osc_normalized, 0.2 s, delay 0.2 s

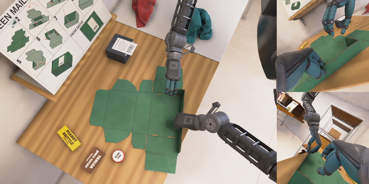R 319 57 122, -1 49 -87, -5 87 49, 37, tips 15 21 125, 21 73 126, 4 73 126, -12 74 122. L 260 183 58, 6 -8 -99, -100 7 -7, 0, tips 16 -38 124, 22 -50 126, 5 -49 125, -13 -47 121. Base. Camera 346 551 1138, 11 -41 -91, -98 -18 -4

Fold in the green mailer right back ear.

[0.245, -0.142, -0.012, -0.023, -0.003, -0.109, 0.22, 0.000, 0.000, 0.000, 0.000, 0.000, 0.000, 0.000, 0.000, 0.000, 0.000, 0.000, 0.000, 0.000, -0.005, 0.015, -0.024, 0.000, -0.002, 1.00, 0.000, 0.000, 0.000, 0.000, 0.000, 0.000, 0.000, 0.000, 0.000, 0.000, 0.000, 0.000, 0.000, 0.000, 0.000]
